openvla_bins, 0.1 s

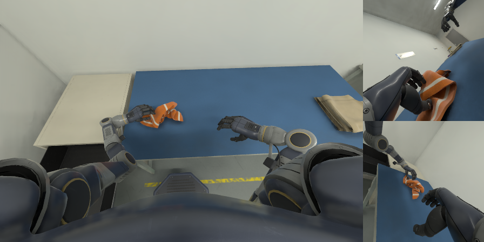R 200 55 544, -27 28 92, -75 -66 -2, 62, tips 15 8 125, 21 85 125, 4 85 125, -13 86 121, -28 88 109. L -189 -34 758, 67 -4 74, -62 53 58, 43, tips 15 -18 124, 21 -76 125, 4 -76 125, -13 -76 121, -27 -78 109. Base. Head -3 60. Camera 904, 0 -50 -87

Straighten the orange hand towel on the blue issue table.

128 128 128 128 128 128 165 128 128 128 128 128 128 128 128 128 128 128 128 128 128 128 128 128 129 128 128 128 11 130 116 123 127 134 126 128 132 127 128 128 128 128 128 128 128 128 128 128 128
